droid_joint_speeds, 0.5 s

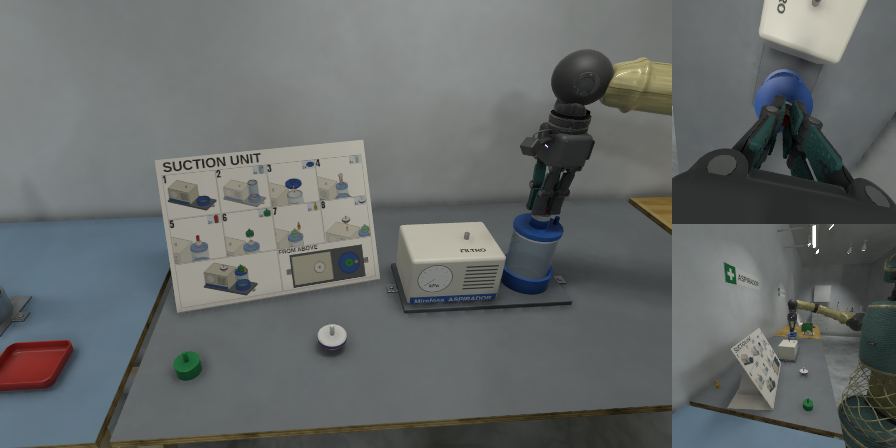R joints 150 77 41 116 105 94 -21, 577 -482 195, 0 1 -100, 82 -57 -1, 9. Torso joints 480. Base. Camera 276 263 597, 66 -52 -54, -63 -78 -1

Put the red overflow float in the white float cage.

[0.00, 0.00, 0.00, 0.00, 0.00, 0.00, 0.00, 0.80, 0.000, 0.000, 0.000, 0.000]
